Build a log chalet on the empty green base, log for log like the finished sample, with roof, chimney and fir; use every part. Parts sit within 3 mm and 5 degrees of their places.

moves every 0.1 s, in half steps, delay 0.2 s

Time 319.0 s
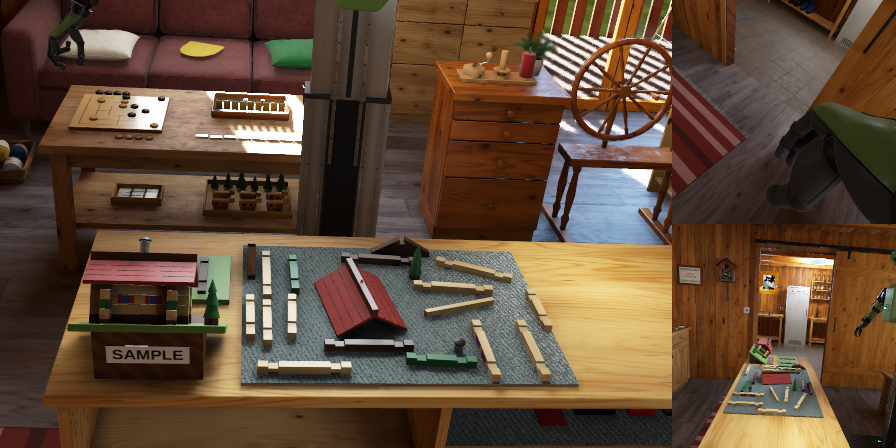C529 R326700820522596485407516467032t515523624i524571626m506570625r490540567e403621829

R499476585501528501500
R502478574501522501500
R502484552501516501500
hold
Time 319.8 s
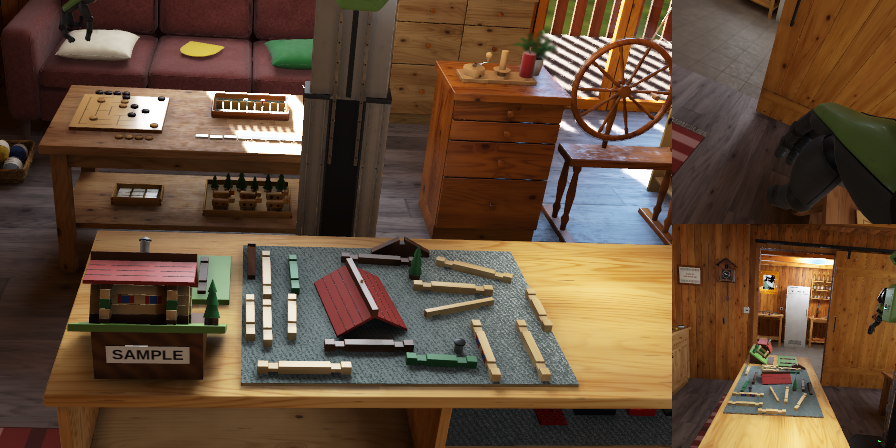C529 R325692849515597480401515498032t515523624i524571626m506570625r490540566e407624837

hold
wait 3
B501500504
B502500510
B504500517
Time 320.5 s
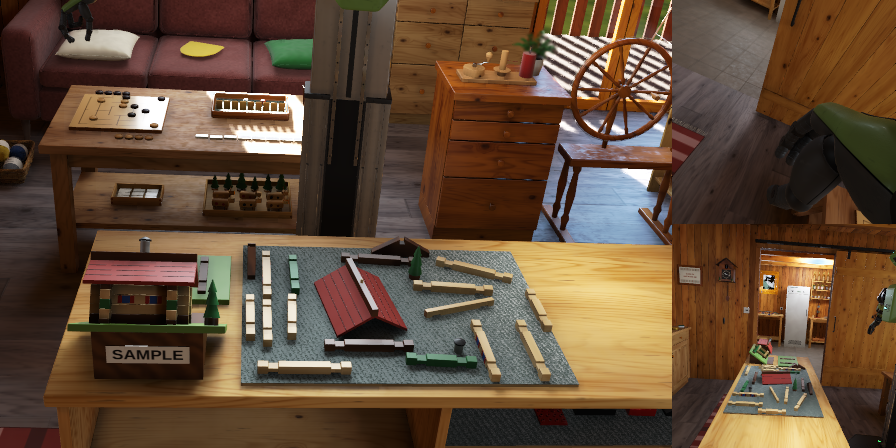C529 R324692849515597480401515498032t515523624i524571626m506570625r490540566e407624837

R501498499 B506500524
R502498496 B508500530
B509500537
B510500543
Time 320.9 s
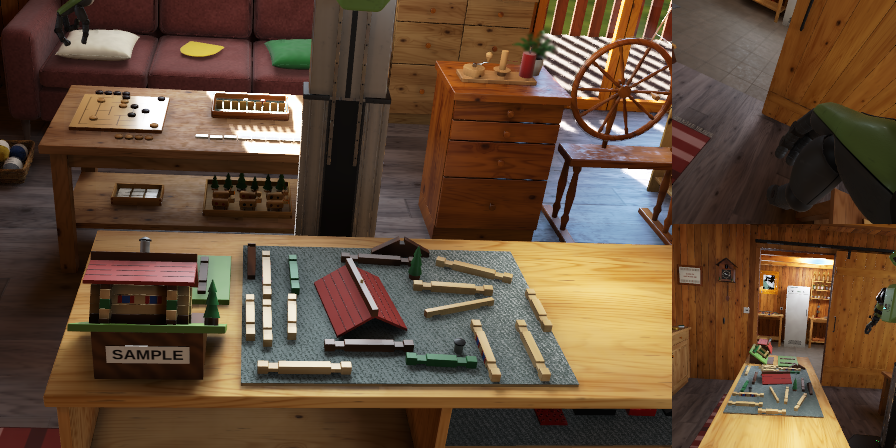C529 R324692839516597481401515493032t515523624i524571626m506570625r490540566e407624830

R500500497 B512501549
B514501554
B515501558
B515501563
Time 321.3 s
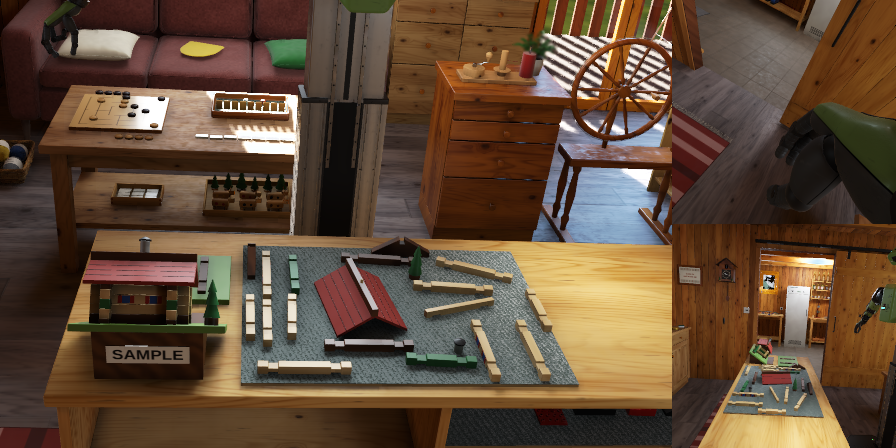C529 R324692810518597483403515481032t515523624i524571626m506570625r490540566e407624811

B517501568
R503498500 B518501573
B519501576
B519502580
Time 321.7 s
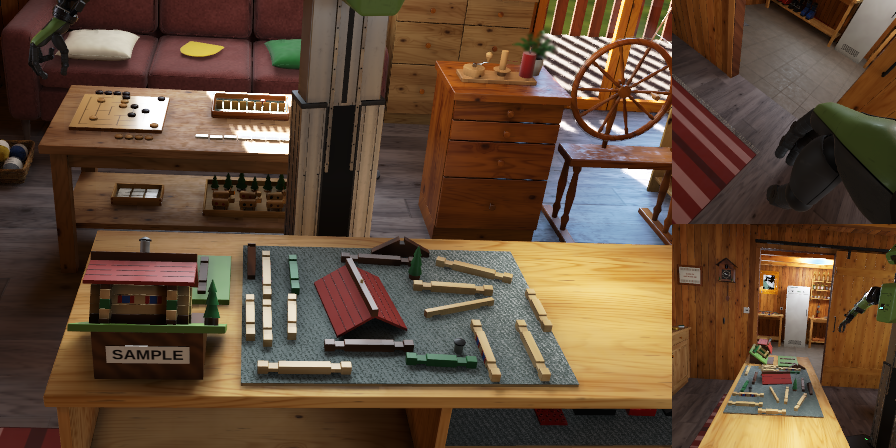C529 R330692767521597486408515464032t515523624i524571626m506570625r490540566e412624783

R501498499 B520502582
R501498499499498501500 B521502584
B522502584
R501498501500500500500 B522502587
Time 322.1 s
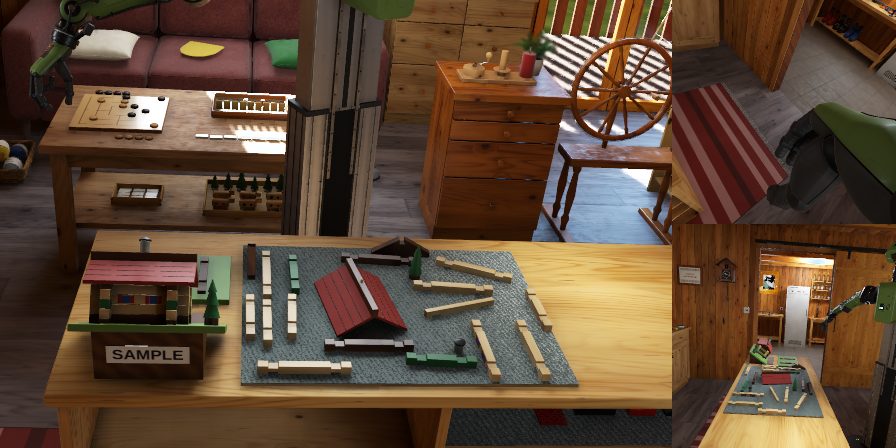C529 R350692715524597492419515443032t515523624i524571626m506570625r490540566e426624750

R503498500 B522502588
B521502587
B521502587
B521502586
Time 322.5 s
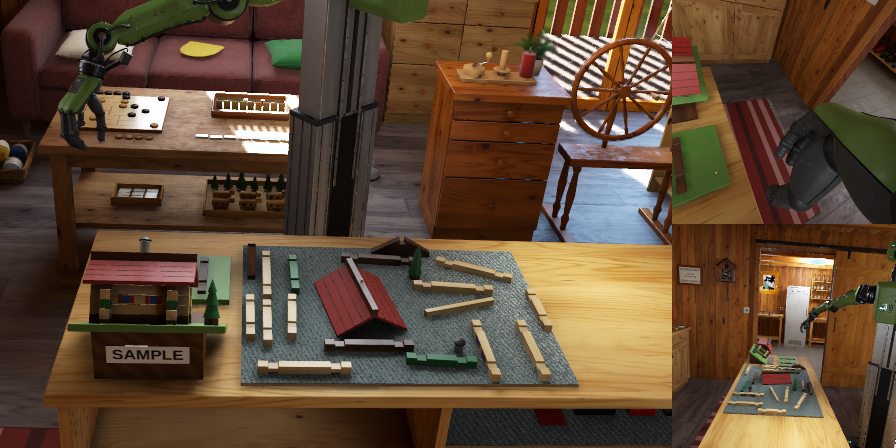C529 R385692665525597498436515425032t515523624i524571626m506570625r490540566e449624718

B521502585
B521502583
B520502581
B521502581
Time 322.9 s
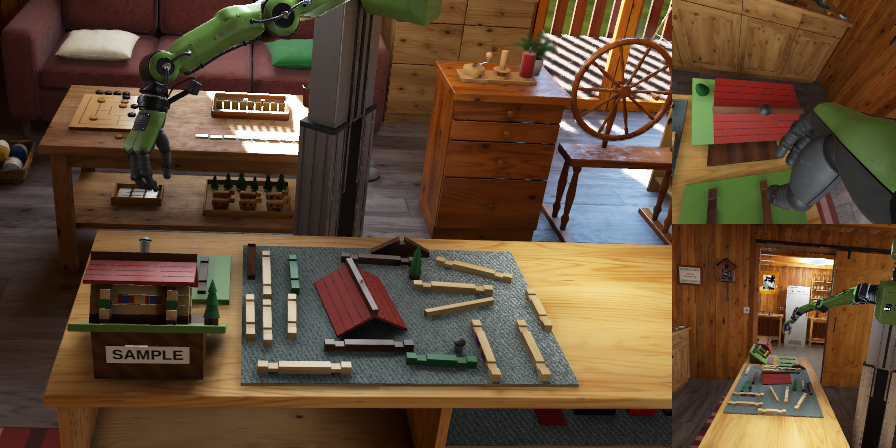C529 R431692626525597504457515411032t515523624i524571626m506570625r490540566e480624694

B520502576
R501498501 B518502570
B516502565
B515501559
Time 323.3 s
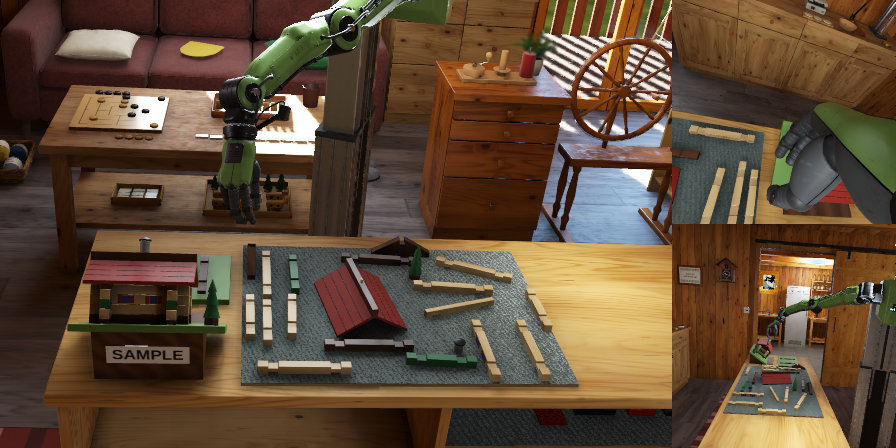C529 R474692604523597509476515404032t515523624i524571626m506570625r490540566e512624678

R494500503 B513501554
B512501551
B510501546
B509501540
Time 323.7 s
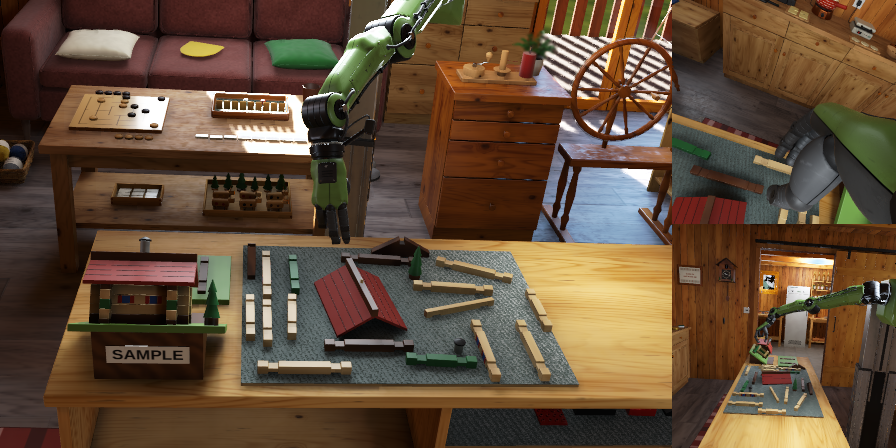C529 R522692591521597514497515401032t515523624i524571626m506570625r490540566e540624672

R499498501 B508501534
B507501528
R496500501 B505501520
B503501514
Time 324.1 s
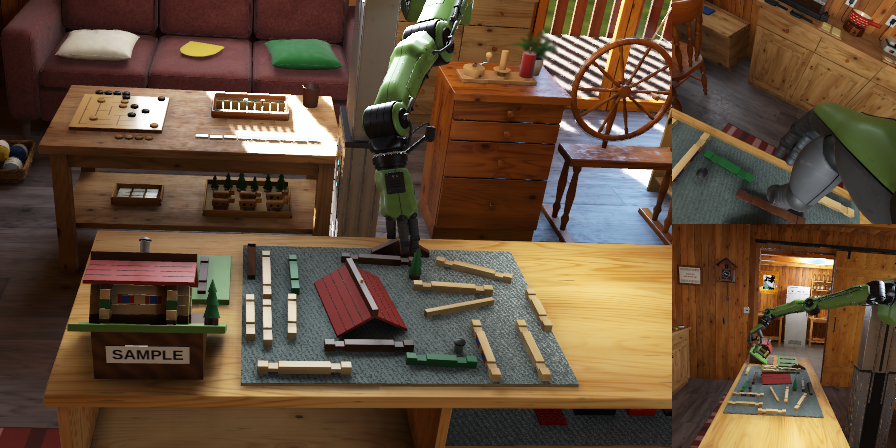C529 R551692588519597516509515401032t515523624i524571626m506570625r490540566e558624671

R496500501 B501501508
B495501503
B482501501
R494500500 B467501503
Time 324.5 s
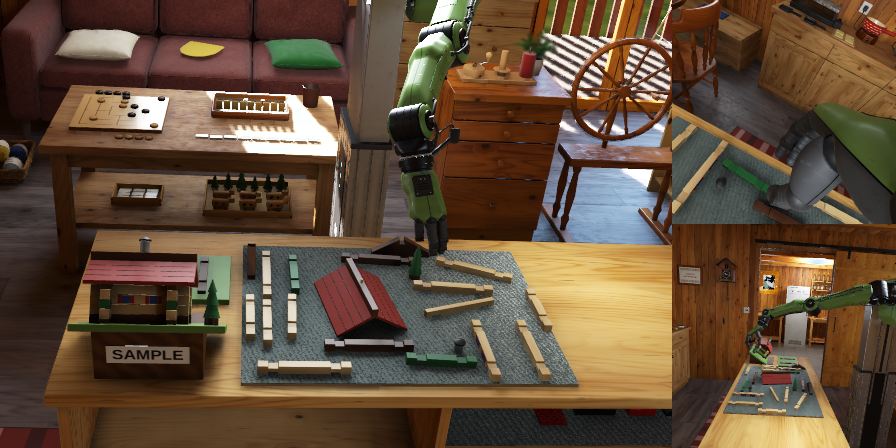C529 R561692588518597517513514402032t515523624i524571626m506570625r490540566e565624671

B457500508
B458500509
B468500507
hold
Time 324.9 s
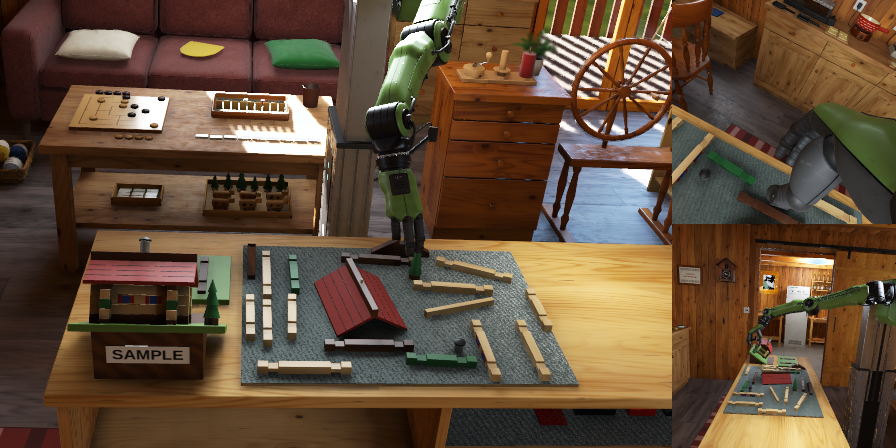C529 R548692586518597516512514402032t515523624i524571626m506570625r490540566e552624670

hold
hold
hold
hold
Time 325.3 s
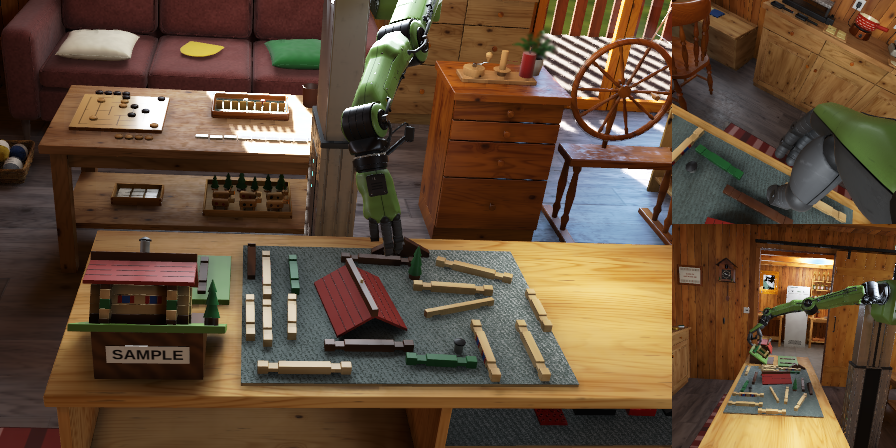C529 R542692585519597517514514402032t515523624i524571626m506570625r490540566e546624669

hold
hold
hold
hold
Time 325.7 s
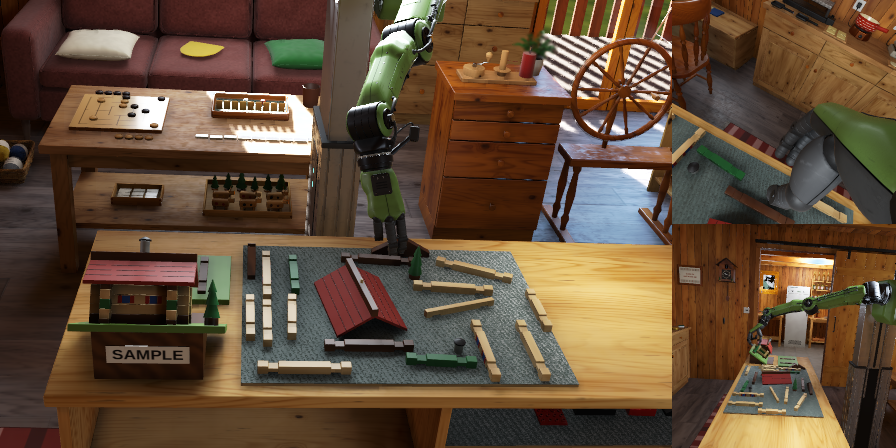C529 R542692586518597517513514402032t515523624i524571626m506570625r490540566e546624669

hold
hold
R505508509504500496500
R516514515509500495500
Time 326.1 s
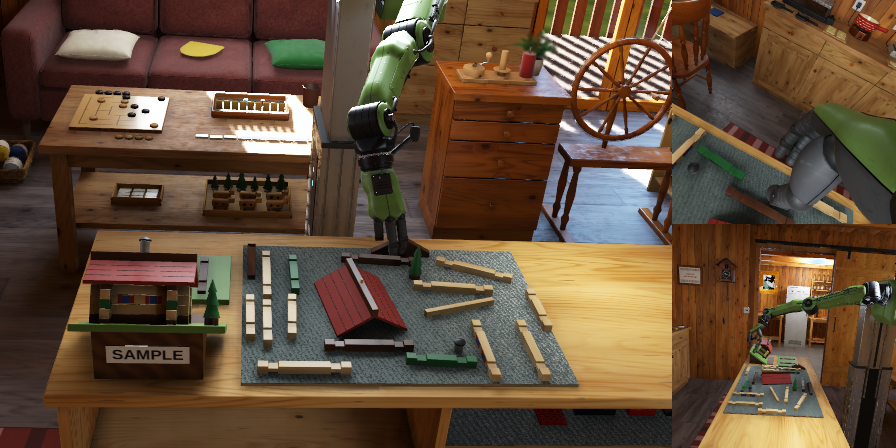C529 R542692586518597517513514402032t515523624i524571626m506570625r490540566e546624669

R515514519510500496500
R503506516509502498500
R480492502503502503500
R464480487494504508500e493494501
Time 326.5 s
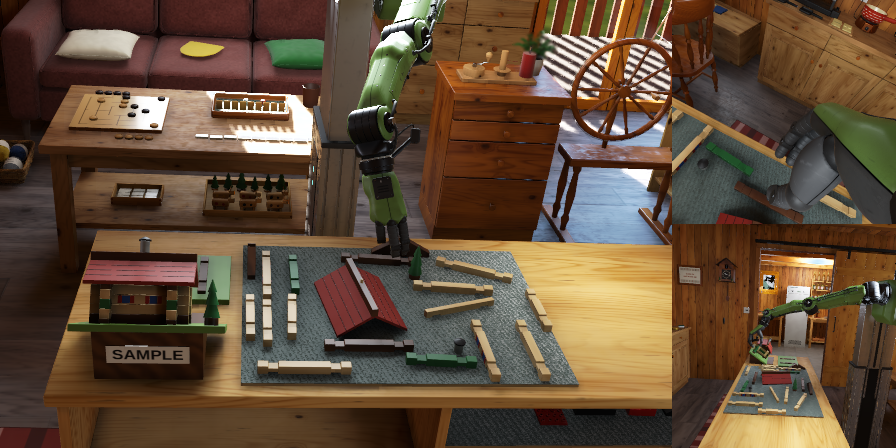C529 R544694588521596521514519403032t515523624i524571626m506570625r490540566e546624669

R463476483490504509500
R474480486491502508500
R486490494
hold
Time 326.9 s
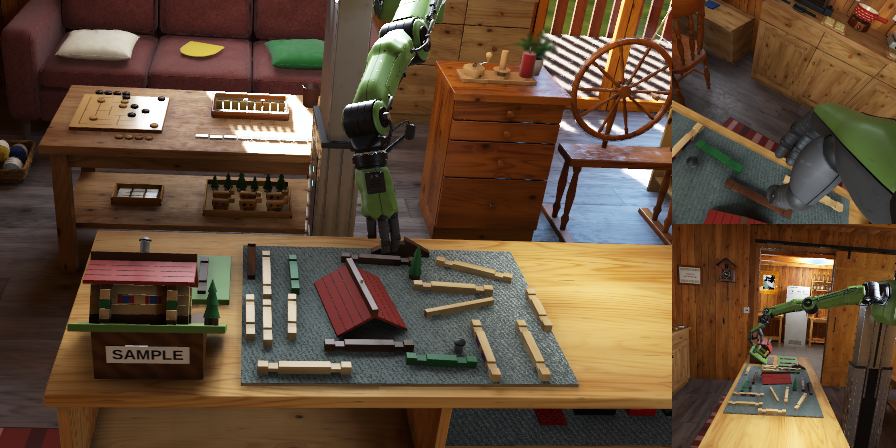C529 R538691587517597519510517402032t515523624i524571626m506570625r490540566e544623669

hold
hold
R500504500
R500512500e500510500
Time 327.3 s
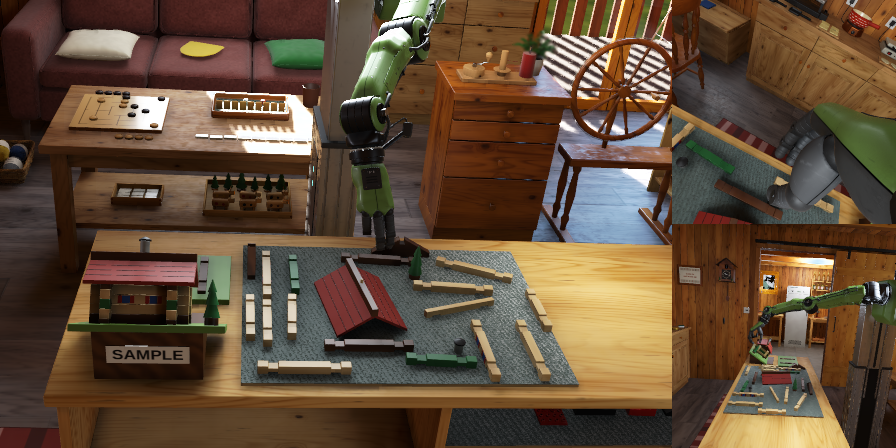C529 R537690586515597517510515402032t515523624i524571626m506570625r490540566e544623669

R500524500e500524500
R500534500e500536500
R501544499e500540500
R500556500e499546501
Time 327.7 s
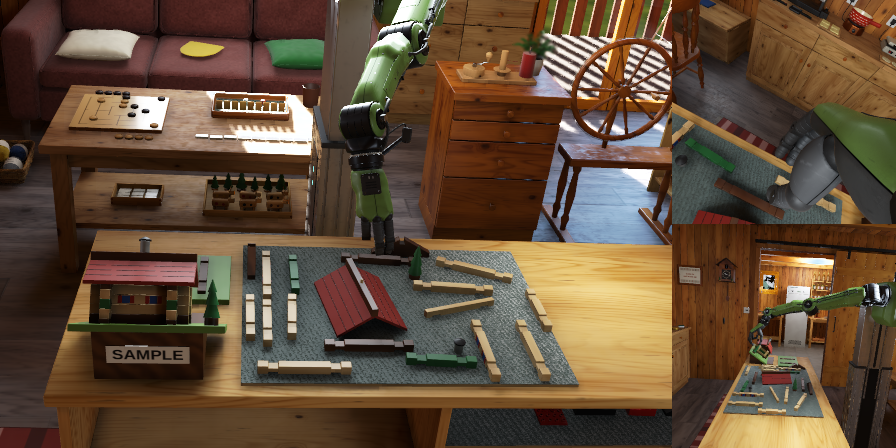C529 R537694586515597517510515402032t515523624i524571626m506570625r490540566e544625669

R500554500e499546501
R500550500e500546500
R500548497e500546500
R499546499e500546500
